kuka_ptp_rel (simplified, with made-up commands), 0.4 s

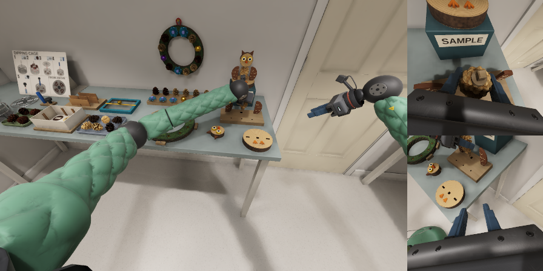R joints 36 54 -19 108 -97 79 -23, 788 -369 187, 39 55 -74, 82 -57 0, 34. L joints 65 16 -66 83 -149 64 44, 994 -101 105, 71 -25 -66, -34 -94 -1, 55. Torso joints 640. Base. Camera 147 8 585, 73 11 -67, 15 -99 0

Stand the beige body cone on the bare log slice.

R: PTP_REL {A1 0.01, A2 -0.01, A3 -0.01, A4 -0.05, A5 0.00, A6 0.00, A7 -0.03}
L: PTP_REL {A1 -2.82, A2 2.34, A3 -0.80, A4 13.44, A5 -3.99, A6 7.98, A7 6.69}
L: GRIP(39.7)
